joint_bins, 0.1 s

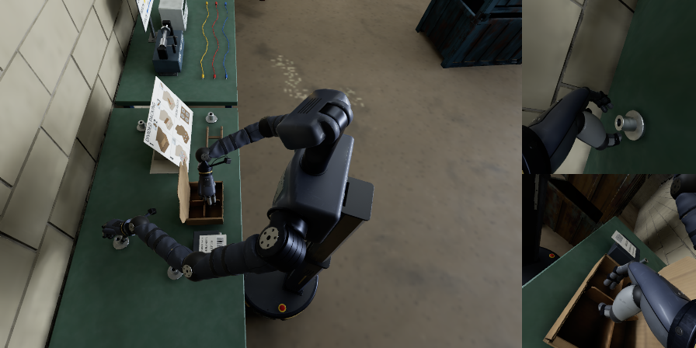R joints 37 27 -62 80 -93 71 99, 422 -51 65, -4 8 -100, -43 90 9, 35, tips 14 22 124, 23 72 125, 6 72 125, -10 40 65, -21 39 59. L joints 44 16 -47 46 -1 -38 25, 732 252 68, 23 37 -90, -96 21 -15, 50, tips 15 -14 125, 24 -79 126, 7 -79 125, -10 -40 67, -22 -39 59. Torso joints 923. Base. Camera 98 477 1284, 10 -51 -85, -95 -30 7

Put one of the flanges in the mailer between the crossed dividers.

128 137 132 138 128 126 135 95 128 128 128 128 128 128 128 128 128 128 128 128 128 128 128 128 126 128 121 125 133 130 131 128 128 128 128 128 128 128 128 128 128 128 128 128 128 128 128 128 128 128
